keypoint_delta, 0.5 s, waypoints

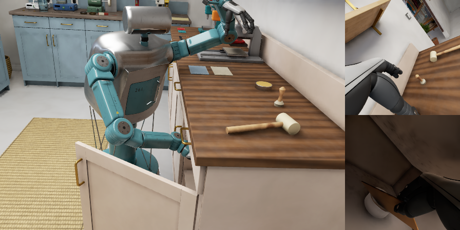R 223 810 1070, 45 86 -25, 74 -52 -43, 0, tips 15 40 125, 22 54 125, 9 55 125. L 298 219 1300, 19 97 -18, -71 26 65, 96, tips 15 12 123, 21 -106 124, 4 -106 125. Camera 965, 3 44 90, 100 -6 0

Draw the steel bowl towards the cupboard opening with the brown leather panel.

R455485530476512513478517512t500532485i497478489m496486493 L501500499
